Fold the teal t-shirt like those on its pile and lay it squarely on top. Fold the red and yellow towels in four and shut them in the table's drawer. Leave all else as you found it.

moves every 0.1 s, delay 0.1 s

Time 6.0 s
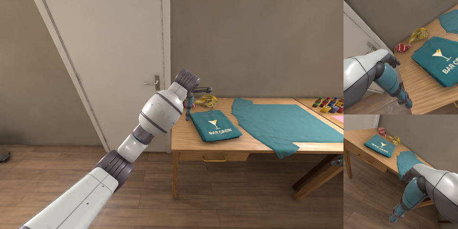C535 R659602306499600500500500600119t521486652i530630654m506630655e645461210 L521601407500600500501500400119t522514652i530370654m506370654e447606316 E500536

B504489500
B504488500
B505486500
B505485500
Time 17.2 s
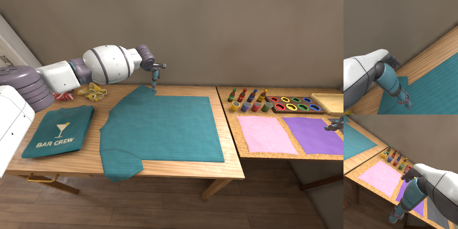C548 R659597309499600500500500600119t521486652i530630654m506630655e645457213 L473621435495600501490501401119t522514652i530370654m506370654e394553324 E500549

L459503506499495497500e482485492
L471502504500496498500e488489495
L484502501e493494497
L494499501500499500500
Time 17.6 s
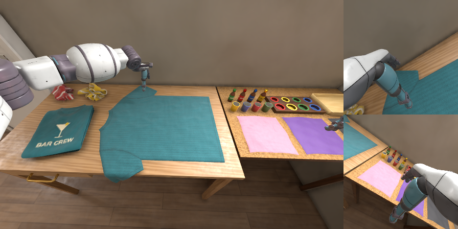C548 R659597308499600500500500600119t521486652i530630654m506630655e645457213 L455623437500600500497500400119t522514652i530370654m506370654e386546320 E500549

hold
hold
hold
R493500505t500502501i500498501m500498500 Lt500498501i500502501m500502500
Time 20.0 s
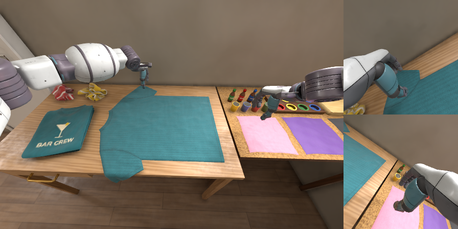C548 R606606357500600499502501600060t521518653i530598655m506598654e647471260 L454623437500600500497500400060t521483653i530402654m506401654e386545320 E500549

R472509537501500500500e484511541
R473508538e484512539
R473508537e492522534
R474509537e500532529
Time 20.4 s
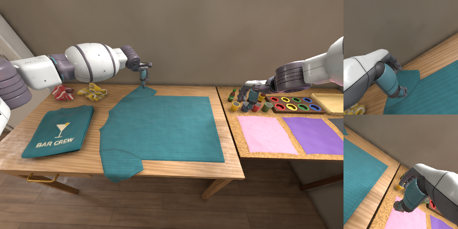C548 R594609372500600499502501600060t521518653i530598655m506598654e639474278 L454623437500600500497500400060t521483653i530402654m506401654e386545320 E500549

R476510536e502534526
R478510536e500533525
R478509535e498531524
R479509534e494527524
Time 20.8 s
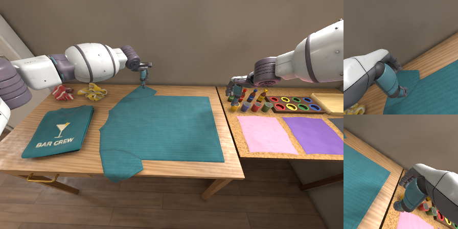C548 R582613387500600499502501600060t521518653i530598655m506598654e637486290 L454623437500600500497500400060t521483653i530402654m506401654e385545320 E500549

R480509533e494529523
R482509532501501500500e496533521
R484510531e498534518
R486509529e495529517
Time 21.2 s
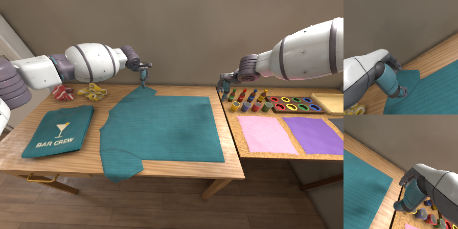C548 R573617402500600499503501600060t521518653i530598655m506598654e634497300 L454623437500600500497500400060t521483653i530402654m506401654e386545320 E500549

R486508528e489521518
R487508525
R487507524e487514516
R489505522e491517513
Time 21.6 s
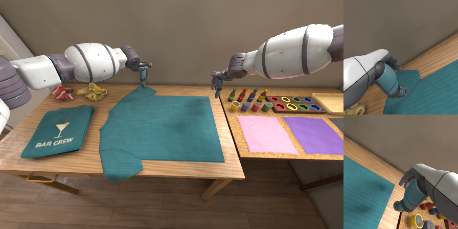C548 R567621413500600499503501600060t521518653i530598655m506598654e629506308 L454622437500600500497500400060t521483653i530402654m506401654e385545319 E500549

R492506518e492516511 Le500500500
R496506511
hold
hold
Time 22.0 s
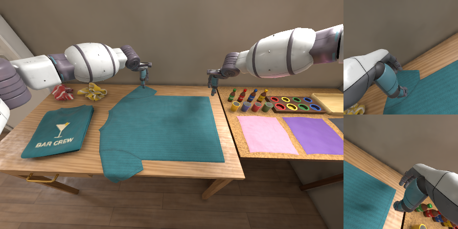C548 R563623419500600499503501600060t521518653i530598655m506598654e625512312 L454623437500600500497500400060t521483653i530402654m506401654e385545319 E500549

hold
hold
R500500500
R500502502t500504500i500496500m500497500 L499502503t500496500i500503500m500503500
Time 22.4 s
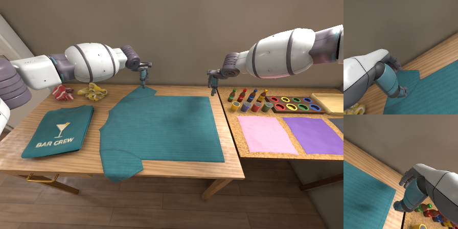C548 R564623419500600500503500600060t521518653i530598655m506598654e626512313 L454623437500600500497500400060t521483653i530402654m506401654e385545320 E500549

R500504507t500507500i500493500m500493500 L497504508t500495500i500505500m500505500
R499508511t500510500i500490500m500490500 L496506514t500495500m500505500
R499510514t500505500i500495500m500495500 L495509518t500496500i500504500m500505500
R498513514t500504500i500496500m500496500 L494512519t500496500i500503500m500504500
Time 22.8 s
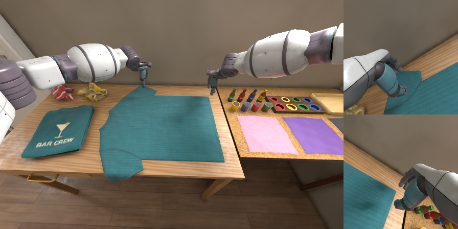C548 R563625422500600500503500600044t521525653i530590655m506590654e624513315 L453624441500600500497500400051t521478653i530407654m506406654e387546321 E500549

R499515515m500499500 L494514520t500501500i500499500m499500500
R499516513t501509498i500493499m500497499 L494515519t501495500i500504500m500502500
R499517510t500502500i500499500m500499500 L495517519t500500501i500501500m500501500
R500518508 L495518517t500498500e518509507
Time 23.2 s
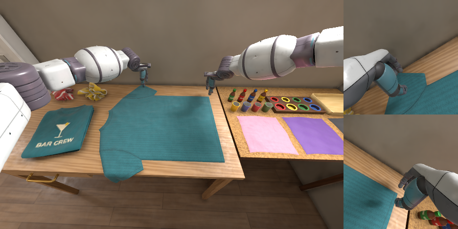C548 R563631428500600500503500600035t522531653i530585654m506587654e619517318 L450630449500600499497499400045t521475653i530410654m506409654e394550324 E500549

R500519506 L497519515e518509506
R500519504 L497518514e516510505
R500519502 L498520511e516513505
R501517501 L497519509e513512503
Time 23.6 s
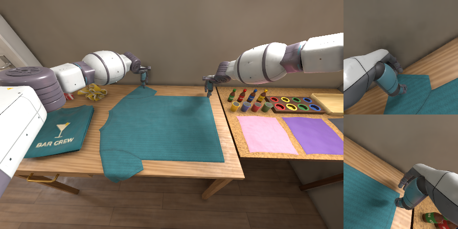C548 R562639430499600500503500600038t521529653i530587655m506588654e616522321 L449638455500600499497499400044t521474653i530410654m506410654e401555327 E500549

R500513502e499512501 L499515507e511509502
R500512501e500511501 L498513506m500495500
Re501506500 Lm500493501
Lm499491501
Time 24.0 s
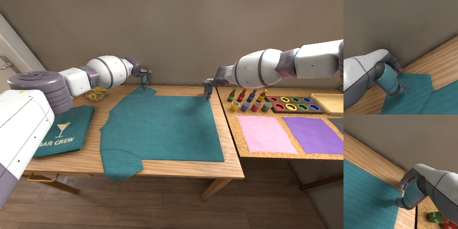C548 R562644431499600500503500600038t521529653i530587655m506588654e615527323 L448643457500600502498502400040t521474653i530410654m506417653e405559328 E500549

R500503501 Lm499488501
Lm499488501
R500503502 L499504503m500486501
R500505502 L499505501m500486501
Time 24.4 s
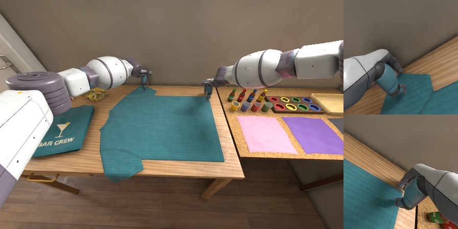C548 R563644431500600500503500600038t521529653i530587655m506588654e616528323 L448643457500600503498503400041t521474653i530410654m506416654e404559328 E500549

R499507502 L499507498m500485501
R499508502 L499509496m500487501
R499507502e500505500 L499510494m500490501
R499506502e501505499 L499508494
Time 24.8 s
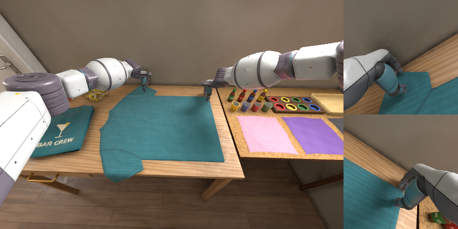C548 R562646431500600500503500600038t521529653i530587655m506588654e615529323 L448645455500600503498503400047t521474653i530410654m506403655e402559327 E500549

R500503501e501505500 L500503495m500499500
Lm500507499
Lm500509499
Lm500508499
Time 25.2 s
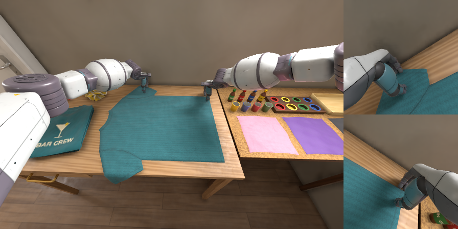C548 R562647430500600500503500600038t521529653i530587655m506588654e615530322 L448647453500600500497500400047t521474653i530410654m506404655e402560326 E500549

R500501500 L500501500m500504500
hold
L500501500
hold
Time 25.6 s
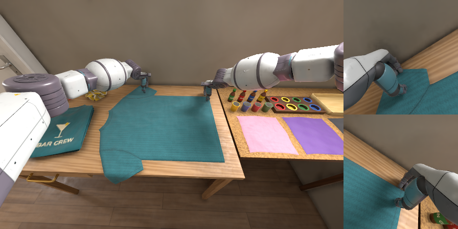C548 R562647430499600500503500600038t521529653i530587655m506588654e616530322 L448647453500600500497500400044t521474653i530410654m506409654e402560326 E500549

R500501500
hold
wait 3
R500501500 L500502500
R500502500 L500503500
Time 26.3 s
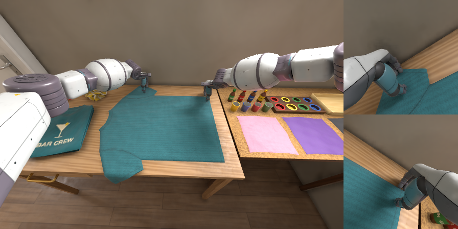C548 R562647430499600500503500600038t521529654i530587655m506588654e615531322 L448647453500600500497500400044t521474653i530410654m506409654e402560326 E500549

R500503500
L500501501
hold
hold
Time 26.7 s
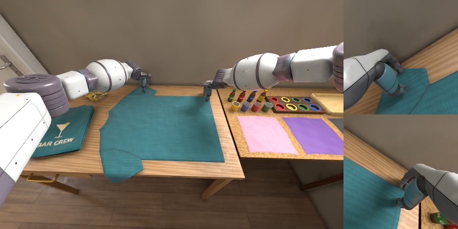C548 R562648431499600500503500600038t521529653i530587655m506588654e615531323 L448648453500600500497500400044t521474653i530410654m506409654e402560326 E500549

Rt500500499
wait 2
R500503500 L500502500
R500504500 L500503500
hold
Rt501500501
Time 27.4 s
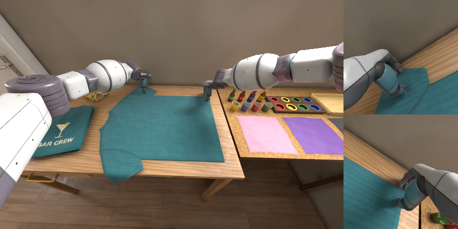C548 R562648431499600500503500600038t521528653i530586655m506588654e615531323 L448648453500600500497500400044t521474653i530410654m506409654e402561326 E500549

Ri501501500
hold
hold
Ri500501500 L500503501
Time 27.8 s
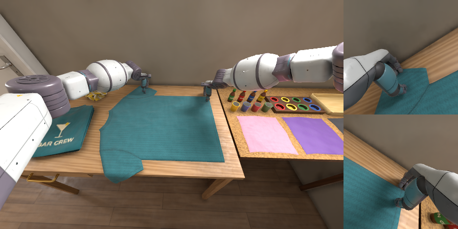C548 R562648431499600500503500600038t521529653i530587654m506588654e615531323 L448648453500600500497500400044t521474653i530410654m506409654e402561326 E500549

L500504501
hold
Lt500500501i501500501
hold
Ri499500500
hold
Rt500503500i500498500m500498500 Lt500496500i500504500m500503500
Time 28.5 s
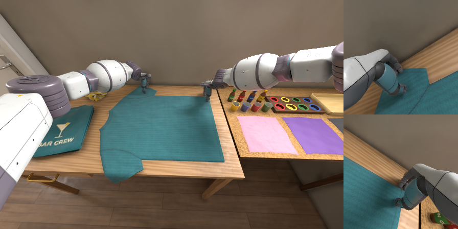C548 R562648431499600500503500600038t521529653i530588654m506588654e615531323 L448648453500600500497500400044t521474654i530410655m506410654e403561327 E500549

Rt500505500i500496500m500495500 Lt500493499i500507499m500505500
Li500507499
Rt500505500i500496500m500495500 Lt500494500i500506500m500505500
Rt500506500i500496500m500495500 Li500504500m500505500
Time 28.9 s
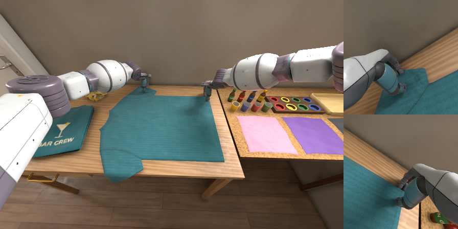C548 R562648431499600500503500600032t521531654i530584654m506583654e615531323 L448648453500600500497500400034t521470653i530416654m506414654e403561327 E500549

Ri500496500m500495500 Lt500495500i500504500m500505500
Rt501506499i500496500m500495500 Lt500494499i500506500m500505500
Rt501507499i500496500m500495500 Lt500493499m500505500
Ri500496500m500495500 Lt500494500i500505500m500505500
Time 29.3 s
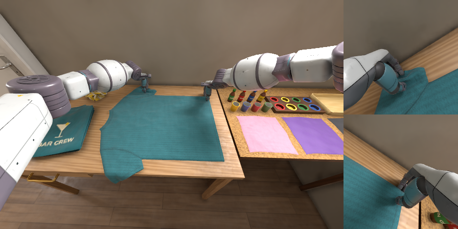C548 R562648431499600500503500600023t521535653i530579654m506577654e615531323 L448648453500600500497500400025t521467654i530422655m506420654e403561327 E500549

Ri500495500m500495500 Lt500495500i500506500m500505500
Rt500504500i500495500m500495500 Lt500495500i500506500m500505500
Rt500504500i500495500m500495500 Lt500493500i500506500m500505500
Rt500504500i500495500m500495500 Li500506500m500505500
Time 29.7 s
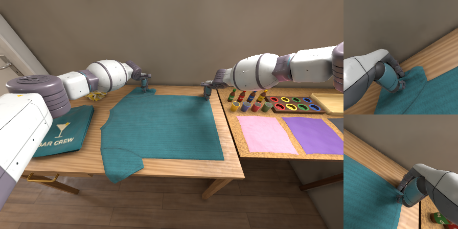C548 R562648431499600500503500600013t521540653i530574655m506571655e615531323 L448648453500600500497500400014t521462654i530429655m506426655e403561327 E500549

Rt500505500i500494500m500495500 Lt500493500i500506500m500505500
Rt500506500i500494500m500495500 Lt500492499i500506500m500505500
Rt500506500i500494500m500495500 Lt500491499i500507499m500505500
R501505501t500507500i500494500m500494500 Lt500492499m500505500
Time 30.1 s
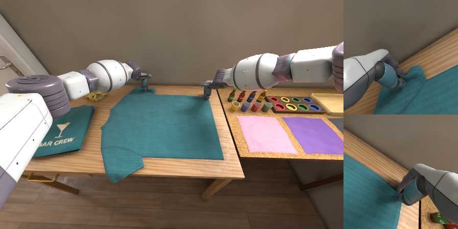C548 R562648431499600500503500600004t521543654i530568655m506566655e615531323 L448648453500600500497500400002t521456654i530435656m506432655e403561327 E500549

Rt500508499i500493499m500495499 Lt500497499m500506500
Rt500506498m500497498 Lt501494498i499505498m500501499
Rt501519494i499488495m500493496 Lt502482494i499513495m500504497
Rt503530489i499481492m501490495 Lt503471490i498519492m501507496
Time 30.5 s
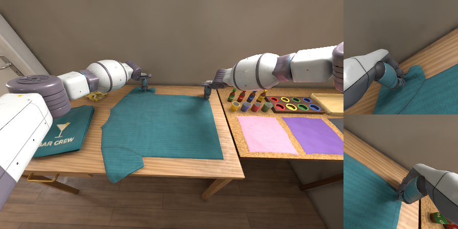C548 R562648431499600500503500600000t521544654i530564655m506562655e615531323 L448648453500600500497500400000t521455654i530436655m506436654e403561327 E500549

Rt504536485i499478490m501488494 Lt504465486i498524489m501509495
hold
Rm501490495
R501505501500500499500 Lt505467486
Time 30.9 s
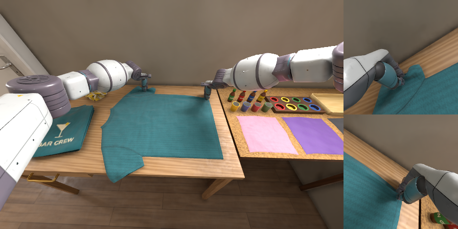C548 R562648431499600500503500600000t520546654i529563655m505559654e615531323 L448648453500600500497500400000t520453654i530436655m506438653e403561327 E500549

hold
Li498524489
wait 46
R501502499 L500499499
R501498497 L500494497
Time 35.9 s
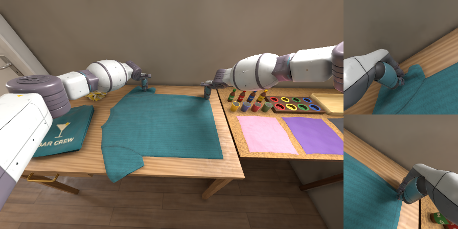C548 R562648431500600500503500600000t520546654i529563655m505559654e615531323 L448648453500600500497500400000t521453654i531436655m506438653e403561327 E500549

R501493496 L500488496
R500489495 L500482494
R499486494 L499480493e489486497
R499487494 L499482493e490486497
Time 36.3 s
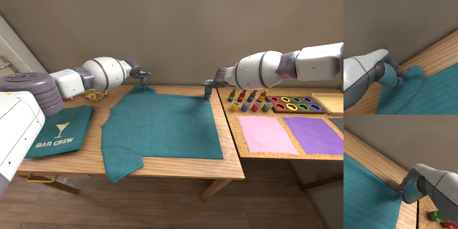C548 R562644429500600500503500600000t520546654i529563655m505559654e617529321 L448643451500600500497500400000t521453654i531436655m506438653e399558325 E500549

R500489495e507495495 L500485495
R500494496 L500489496
R500496498 L500494498
hold
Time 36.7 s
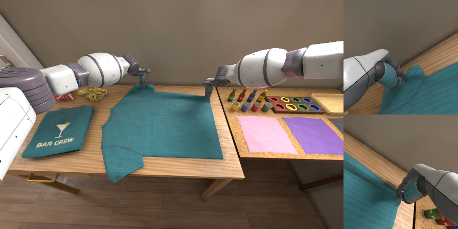C548 R562641427500600500503500600000t520546654i529563655m505559654e619527320 L448638449500600500497500400000t521453654i531436655m506438653e395554324 E500549

hold
hold
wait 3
R500499499501500500500 L500497497501500500500
R500498497502500500500 L500493494502500500500
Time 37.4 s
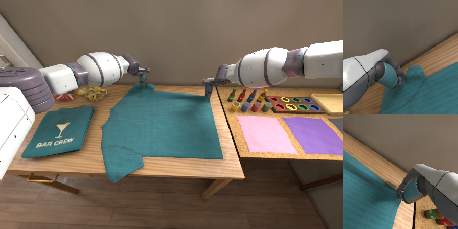C548 R562640427500600500503500600000t520546654i529563655m505559654e619526320 L448637449500600500497500400000t521453654i531436655m506438653e395554324 E500549

R501497496503500500500 L500490491503500500500
R501496495504500500500 L500490490503500499500
R500497495504500500500 L500490489504500499500
R500497495504500500500 L499490489504500500500
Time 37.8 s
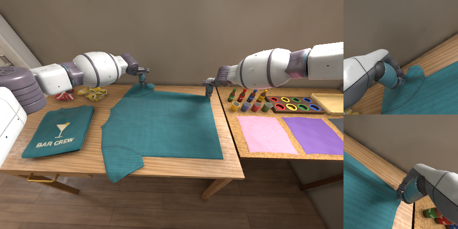C548 R562639426500600504503496600000t520546654i529563655m505559654e622526318 L448633446500600504497504400000t521453654i531436655m506438653e390552321 E500549

R500497494504500500500 L499490488504500500500
R501497493504500500500 L499490486504500500500
R501498491505499500500 L500491483504500500500e481495488
R501498491505500500500 L499492482505500500500e481496488
